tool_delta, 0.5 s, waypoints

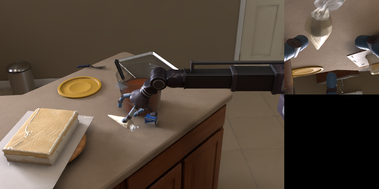R -98 820 1227, -57 79 21, -79 -46 -42, 75, tips 0 -46 147, 39 23 146, -39 23 147. Camera 904, -2 51 86, 100 4 0

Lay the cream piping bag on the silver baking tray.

R501490538540520450501t500500500i500500500m500500500
